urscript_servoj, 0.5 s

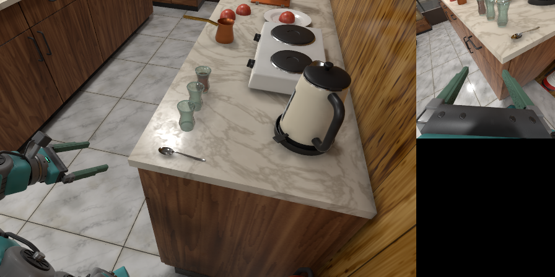R joints -33 -11 -9 28 -44 33 -81, 272 -146 928, 30 -80 -52, -95 -22 -21, 80. Torso joints 214. Camera -268 -149 1489, 57 -38 -72, -52 -85 4
servoj([-0.5814, -0.1882, -0.1565, 0.4966, -0.7670, 0.5791, -1.4146])
rq_move(0)
set_torso([0.214])

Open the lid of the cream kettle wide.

servoj([-0.7205, -0.2663, -0.1963, 0.4785, -0.8142, 0.6362, -1.7839])
